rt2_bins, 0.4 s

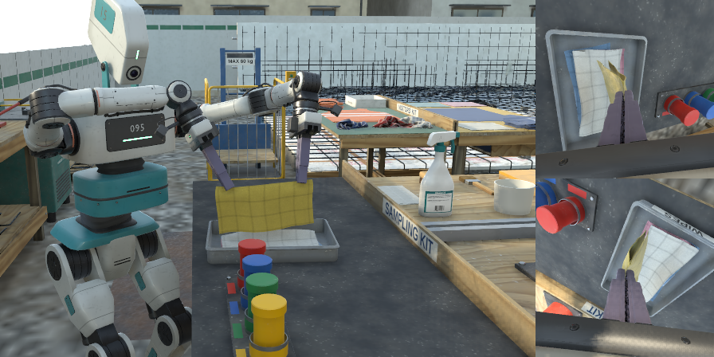R 562 -5 190, 47 22 -86, -83 45 -34, 2. L 655 170 191, 21 -31 -93, 83 -45 34, 2. Base. Camera 1623 -922 558, -69 69 -24, 71 71 0

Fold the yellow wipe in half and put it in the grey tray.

0 134 126 122 113 106 109 255 147 118 121 116 105 111 255 128 128 128
